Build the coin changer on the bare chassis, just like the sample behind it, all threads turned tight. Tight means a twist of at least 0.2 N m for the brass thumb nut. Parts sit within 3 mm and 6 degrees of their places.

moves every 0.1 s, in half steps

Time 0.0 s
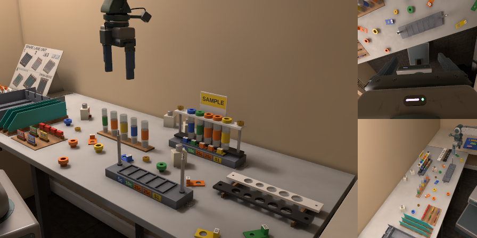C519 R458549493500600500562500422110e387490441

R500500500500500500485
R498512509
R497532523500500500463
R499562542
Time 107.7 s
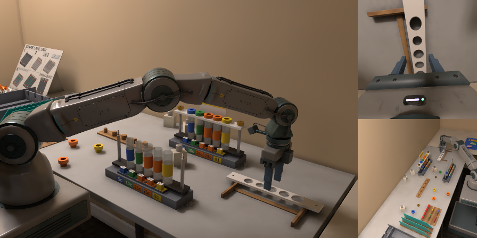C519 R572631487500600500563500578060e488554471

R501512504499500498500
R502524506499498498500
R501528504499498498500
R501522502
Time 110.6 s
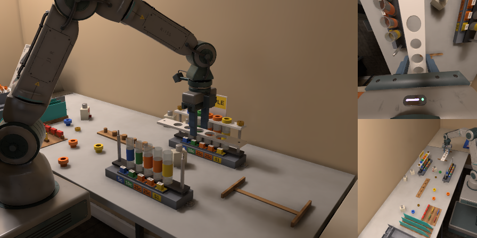C519 R512593495501600500563499578043e439499469

R377514518
R375518519
R375518516
R383518516
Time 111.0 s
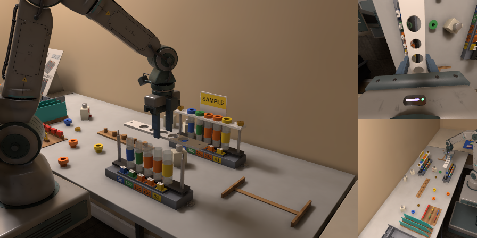C519 R485597499501600500563500578043e420492467

R419520510
R461520505
R491514502
hold
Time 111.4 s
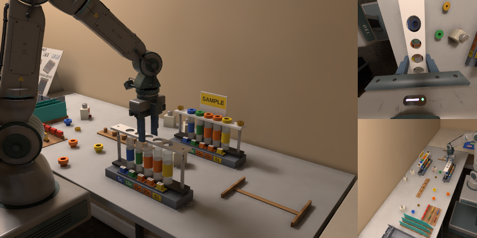C519 R477601500500600500563500578043e414491467

hold
R500498500
hold
R498502501
R498506501
R498506501
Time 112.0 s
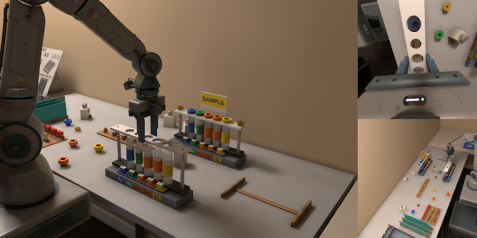C519 R477601500500600500563500578043e415491467

R500504500
R500504500
R500506500
R500506500
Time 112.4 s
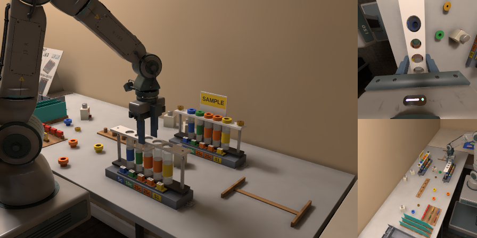C519 R477602500500600500563500578043e415491467

R500504500
hold
hold
hold
R500502500
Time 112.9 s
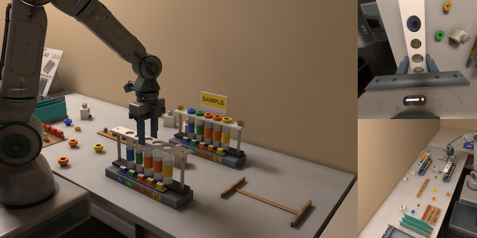C519 R477603500500600500563500578043e416491467

R502508499
R502510499
R500510500
R500510500
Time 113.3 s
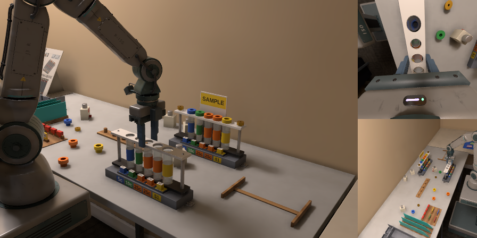C519 R477605500500600500563500578043e417491468

R500512500
R500508500
hold
R500500500
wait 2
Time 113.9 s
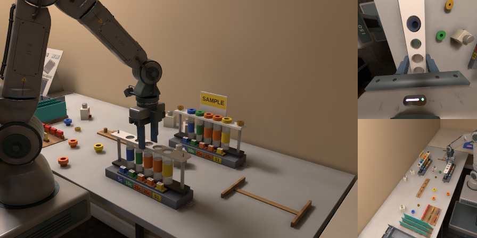C519 R477607500500600500563500578043e418491468

R500500500500500500515
hold
hold
hold
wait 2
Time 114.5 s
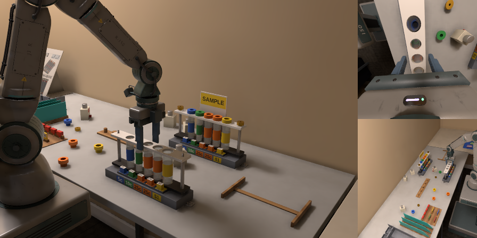C519 R477607500500600500563500578058e418491468

R493480511500498500500
R481460528500496500496
R456454557500490500500
R434462585500486500496
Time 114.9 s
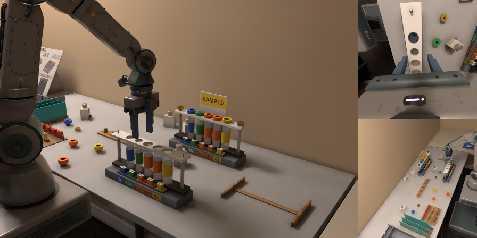C519 R471599509501600500559500581050e413490468

R427468598500484500500
R426468601500484500497
R425468599500484500500
R425470599501484502500
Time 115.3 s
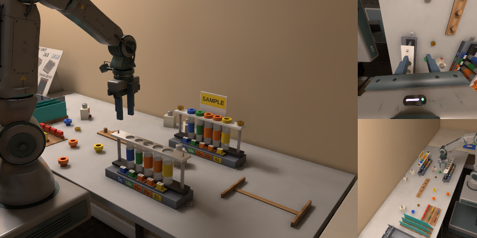C519 R456593528501600499550500587047e408490469

R425472599501484502500
R426476601501484502496
R425480602501484502500
R423488603501484502500
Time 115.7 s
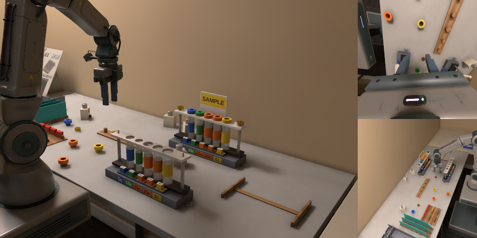C519 R438587552501600500538500593043e410491476

R425502602500484500500
R425516599500484500500
R427534598501484502500
R429550594501486502500
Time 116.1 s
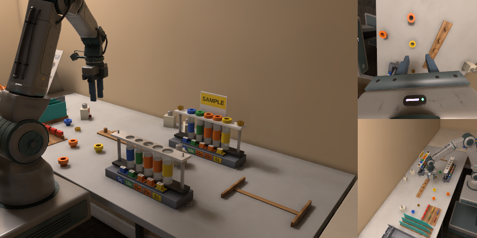C519 R421592574500600499526501596043e417496491

R433562590501486502500
R435568586501486502500
R437572582503486500500
R440576582503486500500
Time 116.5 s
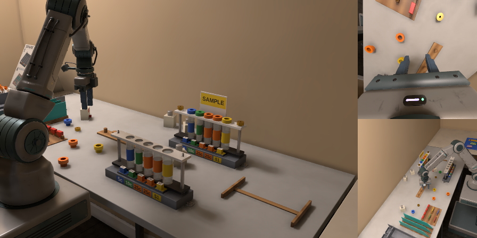C519 R407607592500600500516500599043e420507512

R440578582501488502500
R442578581500488500500
R442578581502486499500
R444576577503488500500
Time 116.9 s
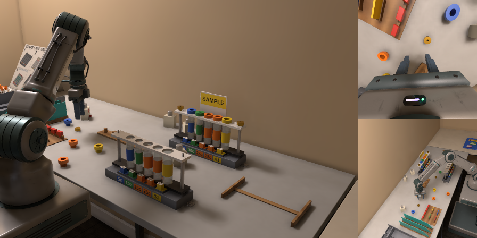C519 R394624610500600499506501600043e416524532

R457566562503490500500
R474552541
R489530519500496500500
hold
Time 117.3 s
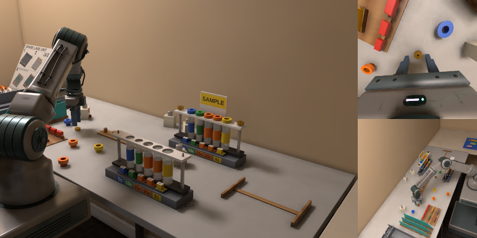C519 R388633618500600499502501600043e412536542

hold
hold
R500500500
hold
R501506502
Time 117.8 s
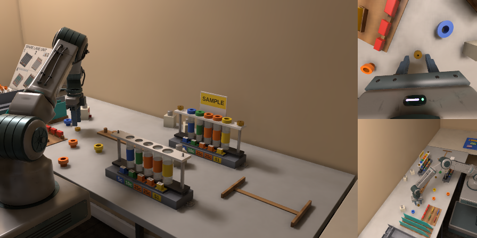C519 R388633617500600499502501600043e412537542

R504518502
R504528502
R501530502
R500524500
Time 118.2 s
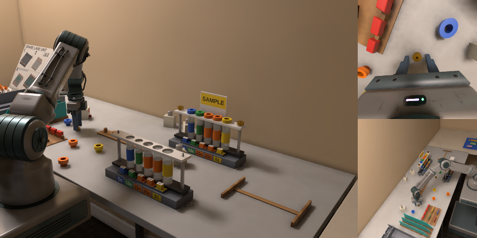C519 R389639618500600499502501600043e412539543

R499516498
hold
R500502500
R500500500503500500471
